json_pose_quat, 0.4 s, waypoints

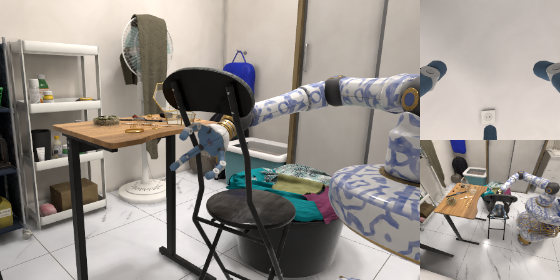R 490 288 670, -13 95 -29, -88 3 48, 109, tips 0 -63 147, 54 32 147, -54 32 147. Base. Camera -38 794 875, 66 -72 -21, -74 -68 2
{"arm": {"position": [0.490, 0.288, 0.670], "rotation": [0.262, -0.448, 0.668, 0.534], "gripper": 0.109, "thumb": [0.000, -0.063, 0.147], "index": [0.054, 0.032, 0.147], "middle": [-0.054, 0.032, 0.147]}, "base": [0.000, 0.000, 0.000]}

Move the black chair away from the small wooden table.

{"arm": {"position": [0.491, 0.289, 0.694], "rotation": [0.263, -0.447, 0.668, 0.534], "gripper": 0.110, "middle": [-0.055, 0.032, 0.147]}, "base": [0.001, 0.000, 0.001]}
